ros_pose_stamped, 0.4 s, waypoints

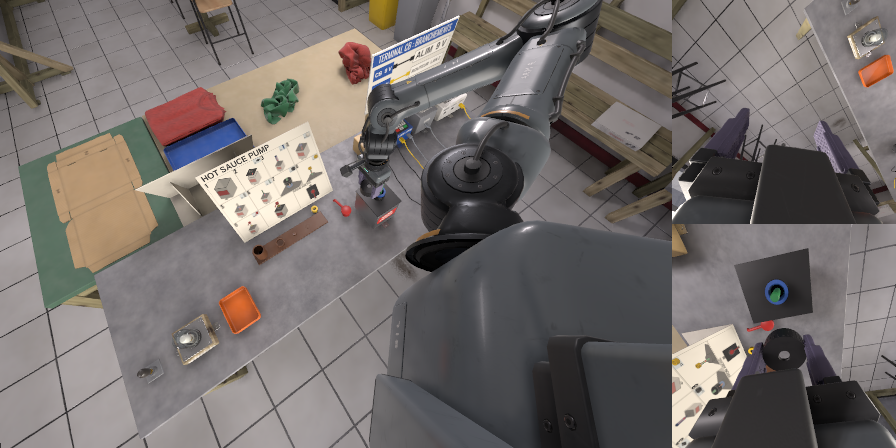R 148 -497 1060, 0 0 -100, -71 70 0, 54. L 423 358 1283, 0 0 -100, 0 -100 0, 94. Base. Head -79 66. Camera 171 -59 1718, 8 -40 -91, -98 -19 0
right_pose: {position: {x: 0.1477, y: -0.4973, z: 1.0604}, orientation: {x: -0.387, y: 0.922, z: 0.000, w: 0.000}}
right_gripper: {position: 0.0539}
left_pose: {position: {x: 0.4234, y: 0.3578, z: 1.2835}, orientation: {x: -1.000, y: 0.000, z: 0.000, w: 0.000}}
left_gripper: {position: 0.0940}
base: {forward: 0.0000, left: 0.0000, turn_left: 0.000}
head: {pan: -1.381, tilt: 1.147}

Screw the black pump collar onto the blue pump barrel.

right_pose: {position: {x: 0.1062, y: -0.5412, z: 1.0564}, orientation: {x: -0.387, y: 0.922, z: -0.001, w: 0.001}}
right_gripper: {position: 0.0442}
left_pose: {position: {x: 0.4235, y: 0.3578, z: 1.2837}, orientation: {x: -1.000, y: 0.000, z: 0.000, w: 0.000}}
base: {forward: 0.0000, left: 0.0001, turn_left: 0.000}
